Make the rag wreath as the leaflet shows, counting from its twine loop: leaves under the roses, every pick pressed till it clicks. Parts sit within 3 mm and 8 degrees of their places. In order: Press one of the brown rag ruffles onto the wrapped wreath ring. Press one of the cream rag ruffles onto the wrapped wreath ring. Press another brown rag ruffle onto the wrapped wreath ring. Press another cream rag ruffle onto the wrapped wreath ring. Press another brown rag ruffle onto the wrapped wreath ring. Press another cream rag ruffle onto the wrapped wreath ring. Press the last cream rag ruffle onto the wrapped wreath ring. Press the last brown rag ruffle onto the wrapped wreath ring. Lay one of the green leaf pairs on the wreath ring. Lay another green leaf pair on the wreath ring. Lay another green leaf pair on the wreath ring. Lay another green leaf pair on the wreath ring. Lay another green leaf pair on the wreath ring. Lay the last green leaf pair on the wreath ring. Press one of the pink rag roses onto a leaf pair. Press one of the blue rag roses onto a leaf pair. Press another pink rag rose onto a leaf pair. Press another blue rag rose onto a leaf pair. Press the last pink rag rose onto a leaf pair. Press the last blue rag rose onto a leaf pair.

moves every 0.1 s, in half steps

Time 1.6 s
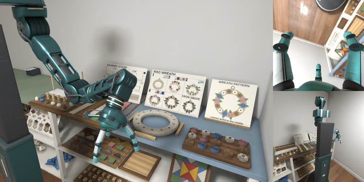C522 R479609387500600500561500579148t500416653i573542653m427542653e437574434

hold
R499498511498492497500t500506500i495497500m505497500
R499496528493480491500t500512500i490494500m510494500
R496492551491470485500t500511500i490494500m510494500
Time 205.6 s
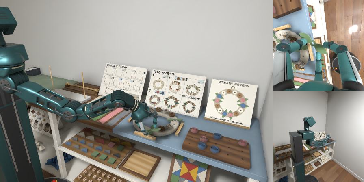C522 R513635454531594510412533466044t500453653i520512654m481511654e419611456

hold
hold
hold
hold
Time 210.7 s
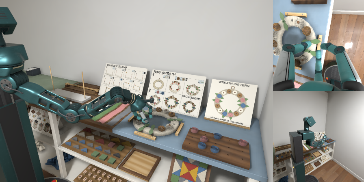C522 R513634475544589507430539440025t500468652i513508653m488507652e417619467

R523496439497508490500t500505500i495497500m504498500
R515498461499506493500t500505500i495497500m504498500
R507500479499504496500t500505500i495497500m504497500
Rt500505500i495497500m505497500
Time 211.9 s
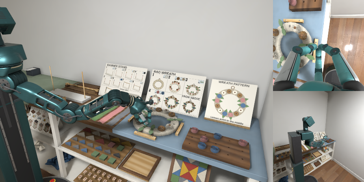C522 R513634470549587504431542442002t500487652i507504654m493504654e413618465

Rt500505500 B468500513
Rt500505500 B462499516
Rt500505500 B457499519
Rt500501499i495497497m504498497 B451499519
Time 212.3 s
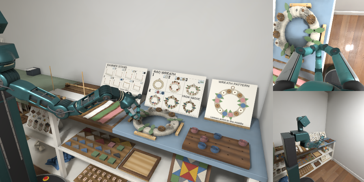C522 R498634487549587506434542438000t500491653i507504654m493504654e400618476

Rt500504498i492495496m508496496 B446499520
R497498502 B442499522
Ri493496496 B438499524
Rt500504498 B434498526
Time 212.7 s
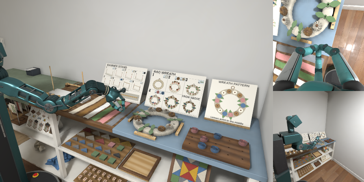C522 R473634509549587509438542434000t500491653i506504654m494504654e377618492

B431498528
Rm507496496 B429498527
B428498527
B427498528
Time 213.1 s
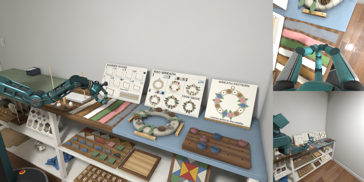C522 R442634535548587514444542429000t500492653i506504654m494504654e349618509

Ri494496496m506496496 B427498528
B428498528
B430498527
B432498526
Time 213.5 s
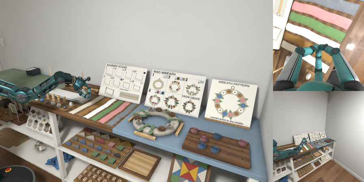C522 R409634558547587517450542424000t500492653i506504654m494504653e318618524

B434498525
Ri494497496m506497496 B437498524
B442499522
B447499519
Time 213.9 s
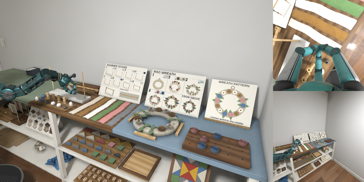C522 R379634574545587521456542421000t500492652i507504653m493504653e290618534

B452499518
R503502498 B457499517
Rm505497497 B463499514
B469499512
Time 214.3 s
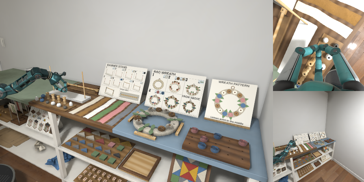C522 R358634585544587523460542419000t500492652i507504653m493504653e270618541

Ri495497497 B476499509
B483500505
B490500502
B498500503
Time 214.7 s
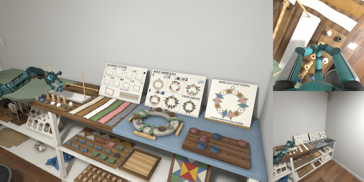C522 R351634587544587524461542418000t500492652i507504653m493504653e262618542

B507500511
B517500524
R504504502 B527501539
R504504505 B536501552
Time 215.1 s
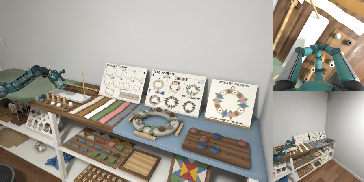C522 R354633601542587527468542415000t500492652i507504653m493504653e267619548

B543502561
B549503569
R501502504 B553504575
B555504576
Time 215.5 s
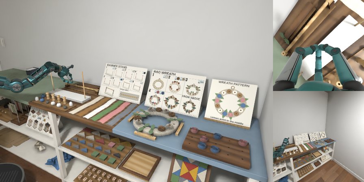C522 R355634639535587535486542411000t500492652i507504653m493504653e280618568

R500502503 B554504574
B553504572
B549504567
B543503557
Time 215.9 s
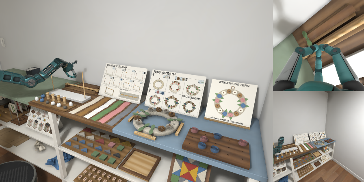C522 R349634678527587542505542409000t500492652i507504653m493504653e290618593

R499498498m505497497 B535502545
B526502533
B516501521
R498496494
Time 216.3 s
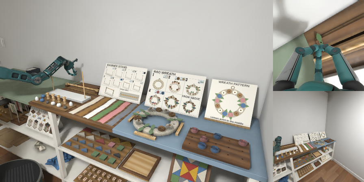C522 R344634694523587544513542410000t500492652i507504653m493504653e294618606

R499496493
Ri495497497
hold
hold
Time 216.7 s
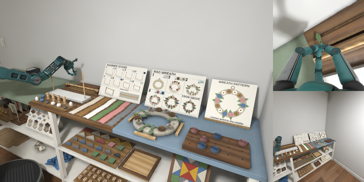C522 R344634692523587544512542410000t500492652i507504653m493504653e294619606

hold
hold
hold
R502514506m504497497
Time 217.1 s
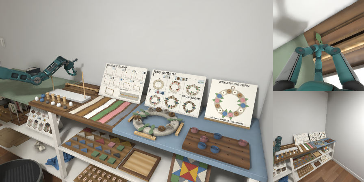C522 R345634693524587544513542410000t500492652i507504653m493504653e294619606

R507534515
R511552524i496497497
R512560529
R511554524502498499500
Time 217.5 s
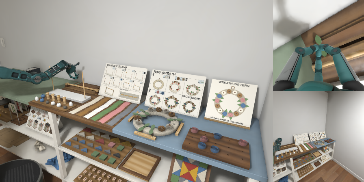C522 R347646698523587544513542410000t500492652i507504653m493504653e294617607

R508540517
R503522508
hold
hold
hold
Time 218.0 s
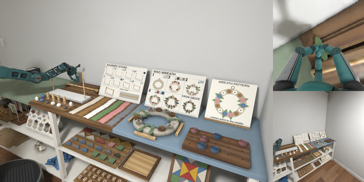C522 R347650700523586544514542410000t500492652i507504653m493504653e294615608

hold
R503516500
R503530500
R501530502
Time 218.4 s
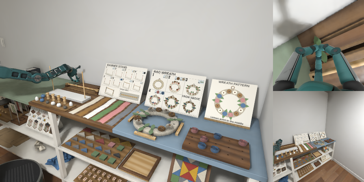C522 R348654700523587544513542410000t500492652i507504653m493504653e294615608

R500524500
R500520500
R502518499i495497497
R508512497
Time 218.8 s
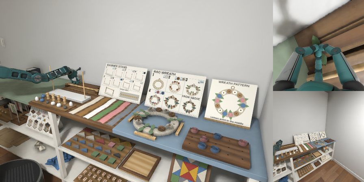C522 R348658700523587544514542410000t500492652i507504653m493504652e294615608

R512506493
R517504489
R520504490
R521502491
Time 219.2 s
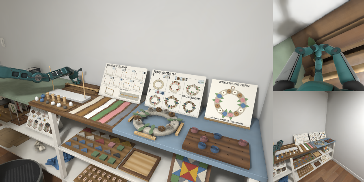C522 R352658698523587544514542410000t500492652i507504653m493504652e296614607

R520500490
R511494494
R503486498
R500474500
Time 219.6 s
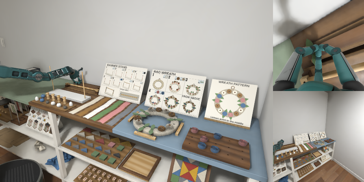C522 R354657697523586544514542410000t500492652i507504653m493504652e298612607

R500468500
R500462500
R500462500
R500474500
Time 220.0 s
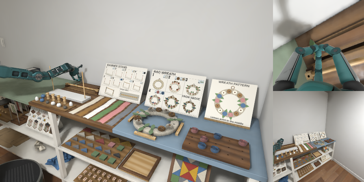C522 R354649697523586545514543411000t500492652i507504653m493504652e298612607

hold
hold
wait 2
R491510505
R482520509
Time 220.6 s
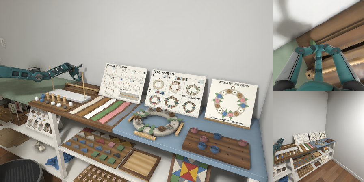C522 R353649697523586545513542410000t500492652i507504653m493504652e298612607

R476530511
R474530512
R482528509
R491522505
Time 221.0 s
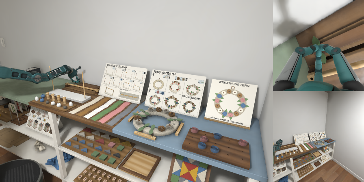C522 R348655699523587544514542410000t500492652i507504653m493504652e295615608

R496520501
R498518501
R498512501
hold
